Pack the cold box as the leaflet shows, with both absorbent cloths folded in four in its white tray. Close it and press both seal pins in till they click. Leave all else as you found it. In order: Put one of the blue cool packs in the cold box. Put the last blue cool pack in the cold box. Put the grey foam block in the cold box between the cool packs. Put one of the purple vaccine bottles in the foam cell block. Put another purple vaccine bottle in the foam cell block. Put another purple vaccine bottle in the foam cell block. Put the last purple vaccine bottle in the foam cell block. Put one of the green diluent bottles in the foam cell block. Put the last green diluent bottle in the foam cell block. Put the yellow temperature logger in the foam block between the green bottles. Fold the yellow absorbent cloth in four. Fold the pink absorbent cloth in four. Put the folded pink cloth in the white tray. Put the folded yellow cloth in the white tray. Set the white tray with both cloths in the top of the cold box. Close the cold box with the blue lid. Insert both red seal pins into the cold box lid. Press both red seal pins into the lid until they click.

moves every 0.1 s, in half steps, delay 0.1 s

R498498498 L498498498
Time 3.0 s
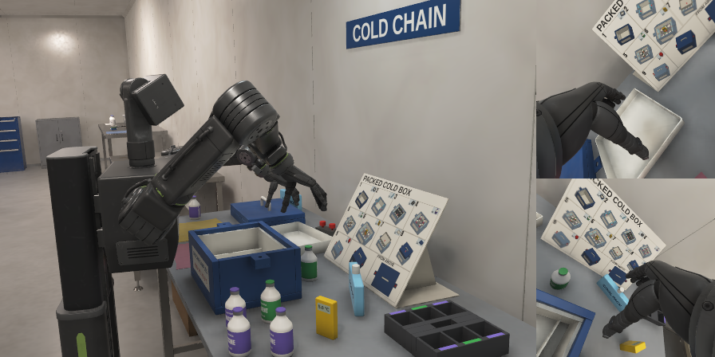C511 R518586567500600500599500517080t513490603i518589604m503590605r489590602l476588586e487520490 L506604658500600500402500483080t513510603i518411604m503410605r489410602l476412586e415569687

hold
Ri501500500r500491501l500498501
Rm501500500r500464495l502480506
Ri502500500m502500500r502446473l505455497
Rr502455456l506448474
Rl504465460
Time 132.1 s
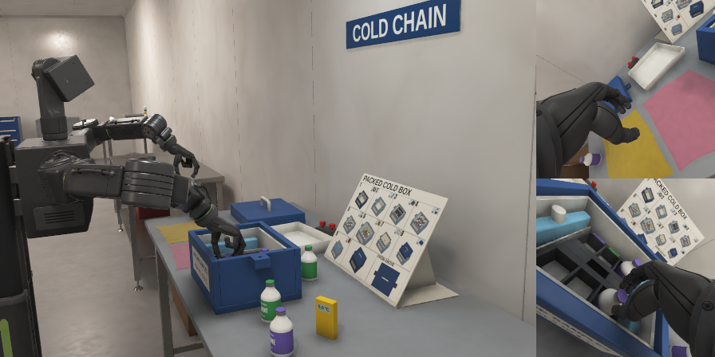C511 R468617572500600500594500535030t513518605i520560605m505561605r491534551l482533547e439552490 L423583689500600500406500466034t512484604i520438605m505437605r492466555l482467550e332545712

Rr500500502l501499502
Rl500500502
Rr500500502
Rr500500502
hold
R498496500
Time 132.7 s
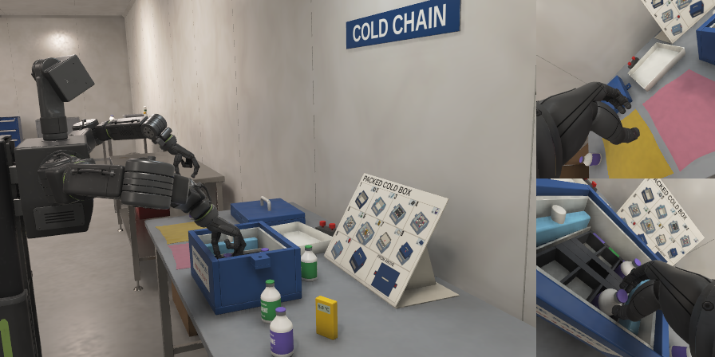C511 R468617572500600500594500535030t512518605i520560605m506561605r491534555l482533550e439552490 L423583689500600500406500466034t512484604i520438605m505437605r492466555l482467550e332545712

R498488500
R498476500
R498464500
R501450496t500496500i500504501m500504500
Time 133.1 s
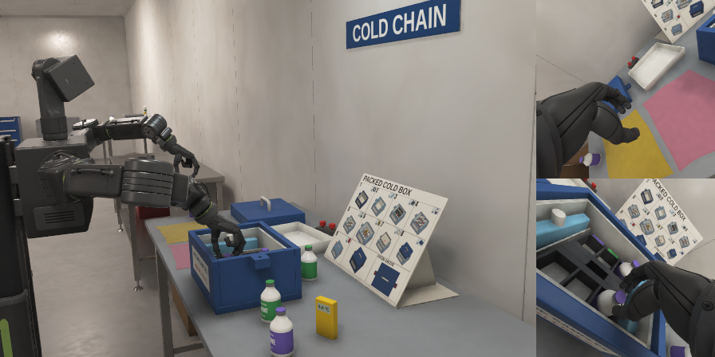C511 R468615572500600500594500535030t512518605i520560605m506561605r491534555l482533550e439551490 L423583689500600500406500466034t512484604i520438605m505437605r492466555l482467550e332545712

R501436492
R508432477i500504500
R519440455
R529456430
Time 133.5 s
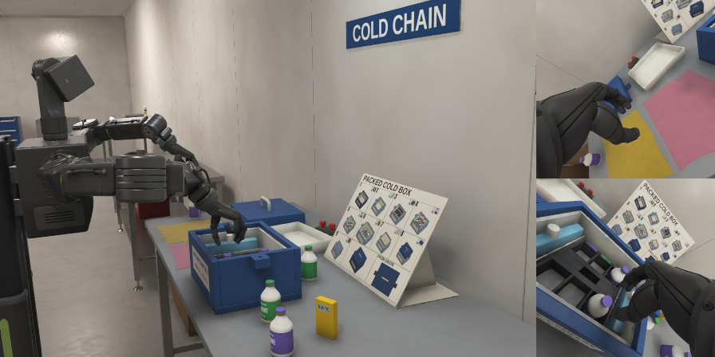C511 R469605570500600500594500535037t512514605i520564606m506565605r491534555l482533550e437549488 L423583689500600500406500466034t512484604i520438605m505437605r492466555l482467550e332545712

R537474411
R543488400
R546496395
R547500393
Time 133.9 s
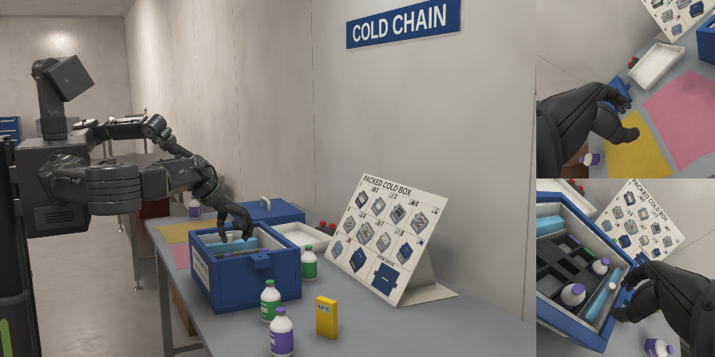C511 R475601556500600500594500535038t512514605i520565605m506565605r491534555l482533550e427551478 L423583689500600500406500466034t512484604i520438605m505437605r492466555l482467550e332545712

R547500393
R547500393
R547498393
R547498391
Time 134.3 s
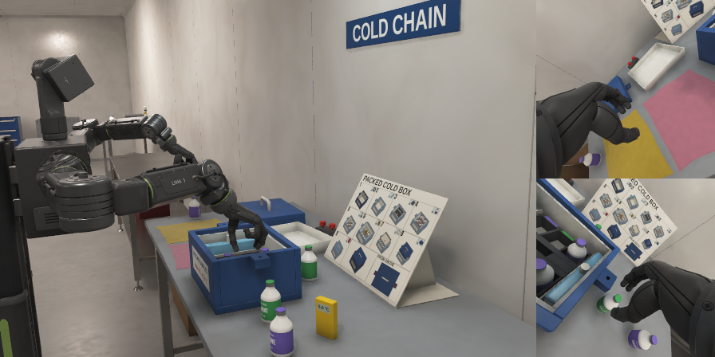C511 R484601538500600500594500535038t512514605i520565605m506565605r491534555l482533550e416555470 L423583689500600500406500466034t512484604i520438605m505437605r492466555l482467550e332545712

R549498393
R549498393
R547500393
R546502395
